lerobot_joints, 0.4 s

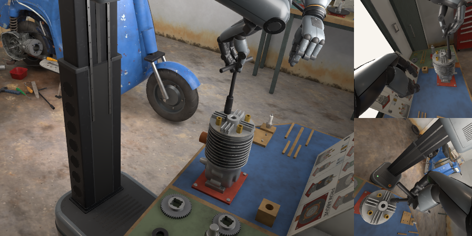R joints 95 39 -105 76 -41 77 38, 491 6 370, 16 20 -97, -99 5 -15, 0, tips 16 38 123, 24 51 124, 6 54 124, -13 57 120. L joints 51 84 -62 106 125 -39 -30, 552 239 344, -11 -28 -95, -68 72 -13, 8, tips 17 -30 123, 25 -63 125, 6 -44 75, -13 -40 66. Torso joints 856. Base. Camera 910 -750 755, -52 66 -55, 75 66 9
{"right_j1.pos": 95.2, "right_j2.pos": 39.0, "right_j3.pos": -104.5, "right_j4.pos": 76.1, "right_j5.pos": -41.4, "right_j6.pos": 77.4, "right_j7.pos": 38.0, "right_grip.pos": 0, "right_thumb_x.pos": 16.4, "right_thumb_y.pos": 37.9, "right_thumb_z.pos": 122.8, "right_index_x.pos": 23.8, "right_index_y.pos": 51.1, "right_index_z.pos": 124.1, "right_middle_x.pos": 5.6, "right_middle_y.pos": 54.0, "right_middle_z.pos": 124.3, "right_ring_x.pos": -13.5, "right_ring_y.pos": 56.9, "right_ring_z.pos": 119.7, "left_j1.pos": 51.3, "left_j2.pos": 84.4, "left_j3.pos": -62.5, "left_j4.pos": 105.8, "left_j5.pos": 124.8, "left_j6.pos": -38.7, "left_j7.pos": -30.2, "left_grip.pos": 8, "left_thumb_x.pos": 16.9, "left_thumb_y.pos": -29.6, "left_thumb_z.pos": 123.3, "left_index_x.pos": 25.0, "left_index_y.pos": -63.4, "left_index_z.pos": 124.7, "left_middle_x.pos": 5.6, "left_middle_y.pos": -43.8, "left_middle_z.pos": 74.7, "left_ring_x.pos": -13.1, "left_ring_y.pos": -40.2, "left_ring_z.pos": 66.4, "t1.pos": 856.4, "forward.pos": 0.0, "left.pos": 0.0, "turn_left.pos": 0.0}

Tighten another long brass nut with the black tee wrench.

{"right_j1.pos": 96.2, "right_j2.pos": 43.7, "right_j3.pos": -106.4, "right_j4.pos": 82.6, "right_j5.pos": -38.4, "right_j6.pos": 67.0, "right_j7.pos": 52.2, "right_grip.pos": 0, "right_thumb_x.pos": 16.8, "right_thumb_y.pos": 64.4, "right_thumb_z.pos": 110.2, "right_index_x.pos": 22.9, "right_index_y.pos": 38.6, "right_index_z.pos": 118.4, "right_middle_x.pos": 5.6, "right_middle_y.pos": 40.6, "right_middle_z.pos": 116.4, "right_ring_x.pos": -13.3, "right_ring_y.pos": 54.1, "right_ring_z.pos": 118.4, "left_j1.pos": 51.3, "left_j2.pos": 84.5, "left_j3.pos": -62.5, "left_j4.pos": 105.8, "left_j5.pos": 124.7, "left_j6.pos": -38.6, "left_j7.pos": -30.2, "left_grip.pos": 8, "left_thumb_x.pos": 17.2, "left_thumb_y.pos": -29.5, "left_thumb_z.pos": 123.5, "left_index_x.pos": 25.1, "left_index_y.pos": -64.1, "left_index_z.pos": 124.9, "left_middle_x.pos": 5.6, "left_middle_y.pos": -43.8, "left_middle_z.pos": 74.8, "left_ring_x.pos": -13.4, "left_ring_y.pos": -39.9, "left_ring_z.pos": 65.9, "t1.pos": 856.3, "forward.pos": -0.1, "left.pos": 0.0, "turn_left.pos": 0.0}
